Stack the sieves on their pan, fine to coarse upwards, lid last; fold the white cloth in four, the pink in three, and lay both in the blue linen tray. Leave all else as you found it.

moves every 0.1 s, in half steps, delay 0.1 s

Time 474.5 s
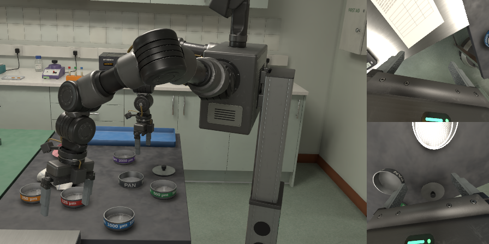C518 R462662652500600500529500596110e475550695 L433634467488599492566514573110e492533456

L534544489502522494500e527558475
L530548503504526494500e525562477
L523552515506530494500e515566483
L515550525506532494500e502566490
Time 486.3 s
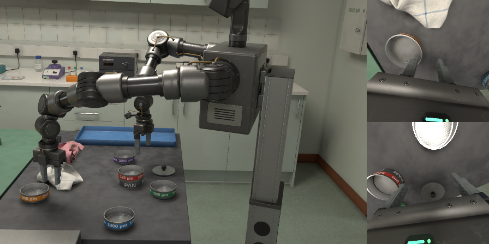C518 R462662652500600500529500596110e475550695 L382668573501600500596499471044e433572549

L486502497500498502500
hold
L500500500
hold
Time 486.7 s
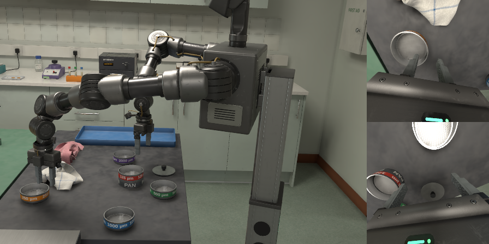C518 R462662652500600500529500596110e475550695 L381669573500600500596500472044e434573552

R500500500500500500460 L500502500
R500498502500504500460 L500510500
R502496502500510500460 L500522500
R502494504500518500460 L500542500
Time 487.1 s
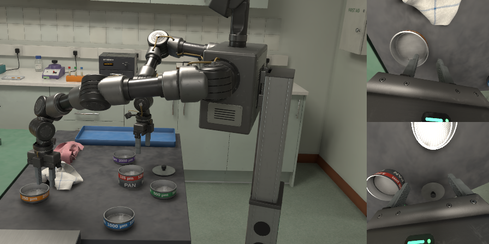C518 R462662652500600500532500595080e475550695 L380671572500600500596500472044e434576553

R502492504500526500464 L500554500e513548530
R502490506500534500500 L498548500e515544527
R504490506500538500500 L498530500500500500460e513532521
R504490506500538500500 L500514500500500500460e508518512
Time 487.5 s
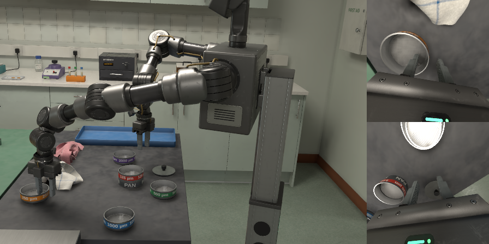C518 R462660654500600500554500584044e476549698 L380681572500600500596500472044e437585559

R506490506500538500500 L500504500500500502460e502506502
R504488506500538500500 L500500500500500502460e500500498
R504488506500538500500 L500500498500500500472
R504490506500538500500
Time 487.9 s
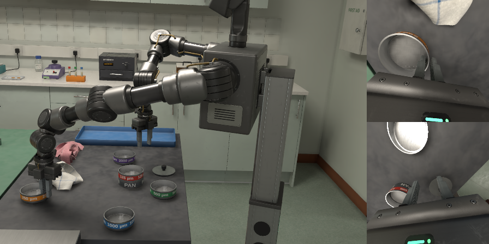C518 R463658655500600500575500566044e477549700 L380681572500600500596500472002e438586559

R504490506500538500500 L500500500
R502490506500538500500
R502490506500538500500 L500498500
R504490506500538500500 L500488500
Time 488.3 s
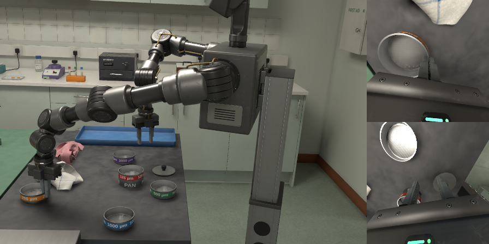C518 R464655656500600500591500541044e478549703 L380681572500600500596500472002e438586559

R504490506500538500500 L500472500
R504490506500538500500 L504448502
R504490504500538500500 L514428507
R504490504500538500500 L537430515
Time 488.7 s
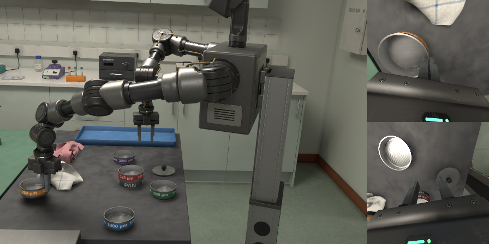C518 R464653658500600500599500513044e479548705 L381671573500600500596500472002e434575551

R504490504500538500500 L561442526
R504490504500538500500e504492504 L579456537e494454442
R504490506500538500500 L592468543e496468458
R504490508500538500500 L602478548e497480474
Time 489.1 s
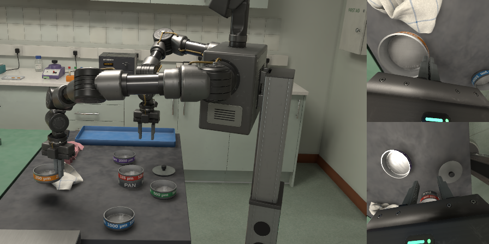C518 R465651658500600500599500484044e480547707 L397661580499600500596501472002e432565538

R502490508500538500500 L602484548
R504490508500538500500 L602492548
R504488506500538500500 L602498546
R504486506500538500500 L604502548
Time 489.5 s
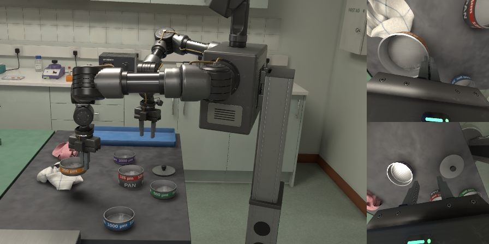C518 R466649660500600500590500456044e481547709 L419659590499600500596501472002e432564537

R504486508500538500500 L602502548
R506486510500538500500 L600502548e500508542
R506486508500538500500 L600502548e502496560
R504486508500538500500 L600502546e503488568
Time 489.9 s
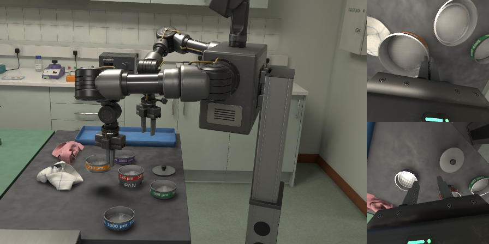C518 R467646662500600500573500432044e483545712 L441660600500600500596500472002e432565546

R504486508500538500500 L600500546e507498572
R504486508500538500500 L592500543e509506568
R504486506502538500500 L579500537e512496566
R504490506500538498500 L557502524e512488556
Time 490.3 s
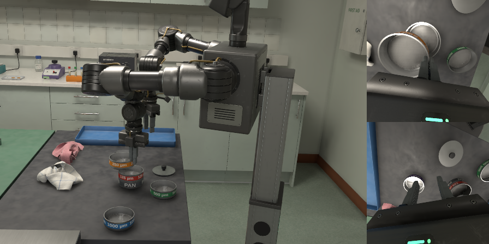C518 R467643664500600500551500414044e484544714 L461660609500600500596500472002e435565561

R504488506500538500500 L533500515e509488536
R504488506500538500500 L516500507e503492516
R502488506500538500500 Le502498506
R504488506500538500500 L500498500
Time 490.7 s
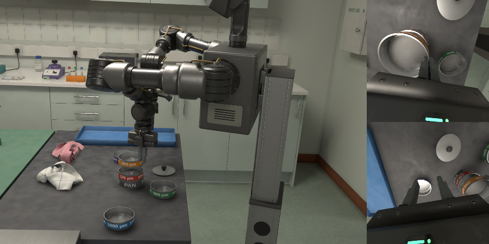C518 R468641665500600500527500404044e486543715 L466660611500600500596500472002e436563566

R504486506500538500500
R504488506500538500500
R504486508500538500500
R506486508500538500500
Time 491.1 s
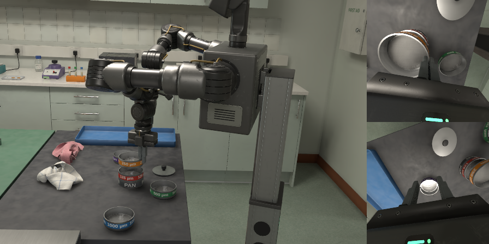C518 R469638666500600500498500400044e487542717 L466660611500600500596500472002e436563566

R504486508500538500500e508486506
R504486508500536500500
R506486508500536498500
R506486508500538498500
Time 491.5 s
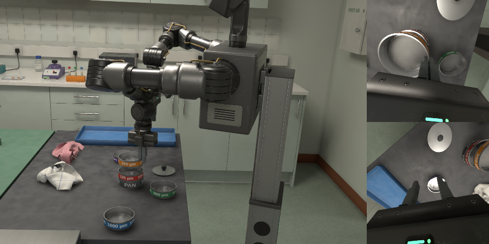C518 R470635669500600500467500406044e490539720 L466660611500600500596500472002e436563566

R504486506500538500500
R502488506502538500500
R502490506502538500500
R504490504500538500500
